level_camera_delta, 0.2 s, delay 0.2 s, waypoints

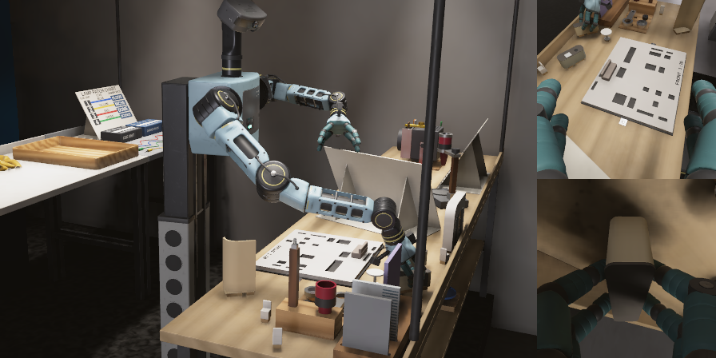R 407 727 1754, 43 89 18, -38 0 92, 21, tips 19 -18 131, 19 20 131, -19 19 131, -19 -19 131. L 249 469 2300, -5 53 -85, -100 0 6, 112, tips 19 66 131, 19 -66 131, -19 -66 131, -19 66 131. Base. Camera 743, 0 25 97, 100 -2 0

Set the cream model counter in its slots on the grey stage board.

R450449526499450499486t500516494i500475489m500476489r500522490 L500500500500501499500 B500500500
